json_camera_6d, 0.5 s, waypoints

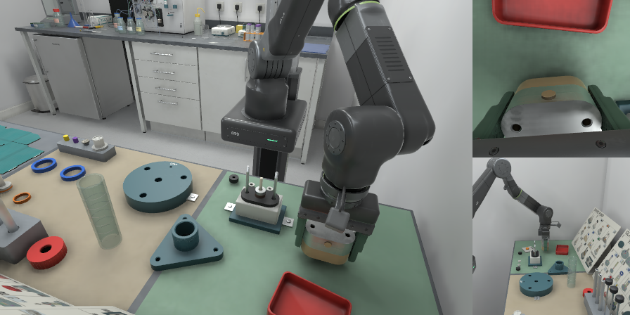R 160 158 484, -2 84 54, -94 -19 27, 82. Base. Camera 1279, 2 -84 -54
{"arm": {"position": [0.160, 0.158, 0.484], "rotation": [-0.331, 0.506, -0.796, -0.943, -0.195, 0.269], "gripper": 0.082}, "base": [0.000, 0.000, 0.000]}

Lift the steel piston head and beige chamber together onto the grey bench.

{"arm": {"position": [0.159, 0.177, 0.497], "rotation": [-0.330, 0.506, -0.797, -0.944, -0.197, 0.265], "gripper": 0.097}, "base": [0.000, 0.000, 0.000]}
